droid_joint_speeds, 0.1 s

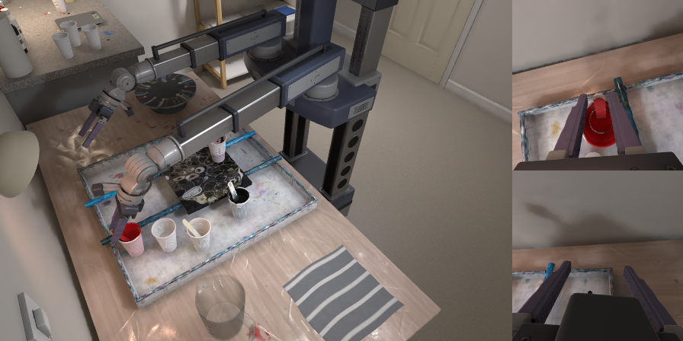R joints -5 97 122 0 -40 13, 848 -94 180, 76 8 -64, -5 -98 -18, 80. L joints 11 169 161 12 -61 156, 888 292 129, 51 -9 -86, -16 -99 0, 30. Torso joints 594. Camera 870 976 957, -39 -58 -72, -83 56 0

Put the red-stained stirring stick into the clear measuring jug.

[0.00, 0.000, 0.000, 0.00, 0.00, 0.00, 0.00, 0.00, 0.002, 0.002, 0.01, 0.00, -0.01, 0.64, 0.000]
